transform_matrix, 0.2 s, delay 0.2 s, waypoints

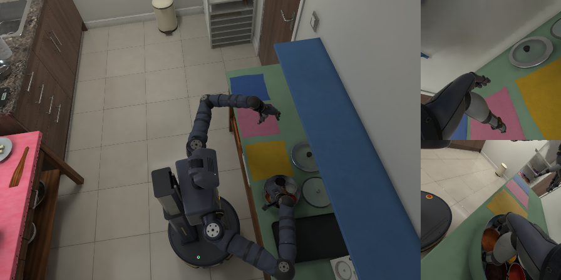R 408 -74 827, 0 0 -100, -7 100 0, 37, tips 15 11 124, 15 81 125, 6 45 63, -10 43 56, -22 42 51. L 530 340 953, 0 0 -100, -100 0 0, 96, tips 15 12 123, 21 -106 124, 4 -106 125, -13 -107 122, -28 -104 102. Base. Camera 52 -527 2378, 7 50 -86, 97 -23 -6
right matrix: -0.997 -0.074 0.002 0.408 -0.074 0.997 -0.001 -0.074 -0.002 -0.001 -1.000 0.827; gripper: 0.037; thumb: 0.015 0.011 0.124; index: 0.015 0.081 0.125; middle: 0.006 0.045 0.063; ring: -0.010 0.043 0.056; little: -0.022 0.042 0.051
left matrix: 0.000 -1.000 -0.001 0.530 -1.000 0.000 0.000 0.340 0.000 0.001 -1.000 0.953; gripper: 0.096; thumb: 0.015 0.012 0.123; index: 0.021 -0.106 0.124; middle: 0.004 -0.106 0.125; ring: -0.013 -0.107 0.122; little: -0.028 -0.104 0.102
base: 0.000 0.000 0.000

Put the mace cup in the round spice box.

right matrix: -0.998 -0.061 -0.003 0.408 -0.061 0.998 -0.002 -0.074 0.003 -0.002 -1.000 0.822; gripper: 0.022; thumb: 0.016 0.025 0.123; index: 0.016 0.068 0.124; middle: 0.006 0.044 0.064; ring: -0.011 0.043 0.056; little: -0.021 0.040 0.052
